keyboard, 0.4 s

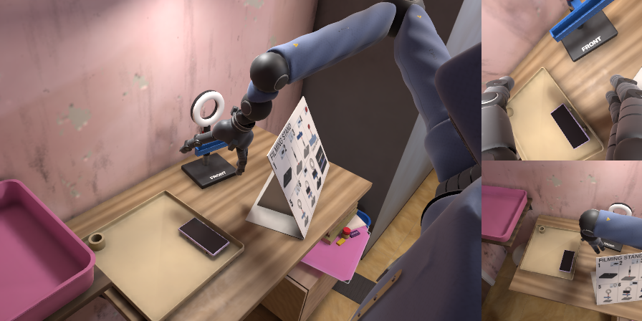R -30 654 919, -39 86 33, 92 37 10, 152, tips 0 -90 177, 15 89 178, -15 89 179. Base. Camera 851, 4 58 81, 100 -8 0

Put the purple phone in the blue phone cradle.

> a8 f47 s70 k4 e17 l4
